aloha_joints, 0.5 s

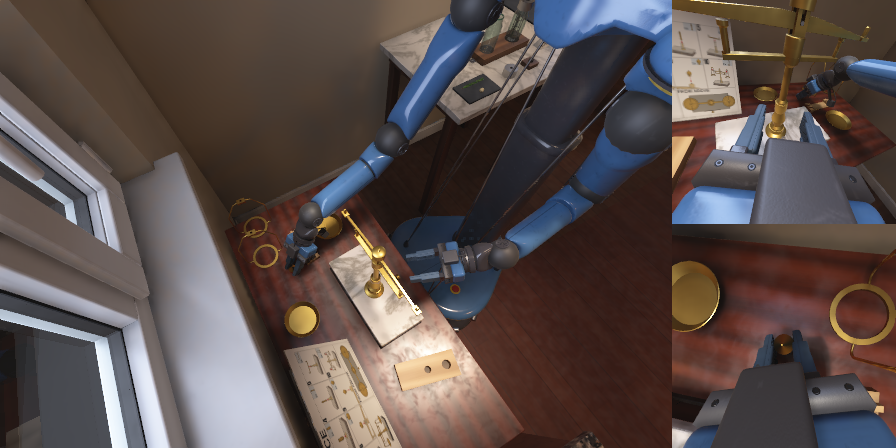R joints -7 31 46 10 -44 -17, 713 -107 24, 52 19 -83, 33 -94 0, 25. L joints 5 -31 124 63 -34 -66, 438 137 209, 88 -42 -21, -43 -90 0, 50. Torso joints 725. Base. Camera 726 346 1054, -18 -45 -88, -87 48 -6
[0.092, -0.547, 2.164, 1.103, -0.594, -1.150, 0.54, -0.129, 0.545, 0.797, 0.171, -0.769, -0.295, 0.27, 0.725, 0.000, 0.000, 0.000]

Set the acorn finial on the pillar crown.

[0.090, -0.548, 2.164, 1.102, -0.593, -1.150, 0.54, -0.093, 0.467, 1.120, 0.228, -1.038, -0.412, 0.00, 0.725, 0.000, 0.000, 0.000]
